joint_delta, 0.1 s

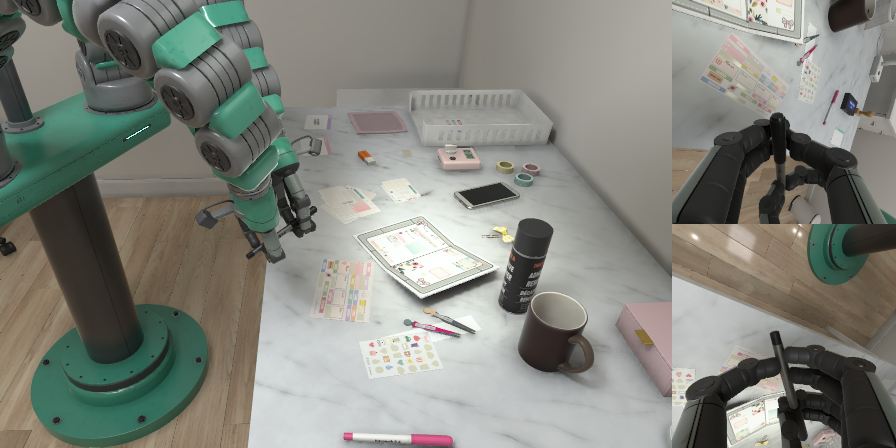R joints -9 17 12 14 1 27 -153, 701 -191 870, -9 29 -95, -80 55 24, 3, tips 0 -11 129, 12 7 130, -12 11 130. L joints -31 14 5 22 -13 3 172, 745 -135 885, 54 -31 -78, 57 -54 61, 0, tips 0 1 140, 12 -2 143, -12 -3 144. Camera 1047 -738 1364, -31 76 -58, 92 38 1

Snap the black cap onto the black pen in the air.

R500501499499501501506497t500515489i500487491m500482488 L500499499501501499501510t500517507i500488505m500486506
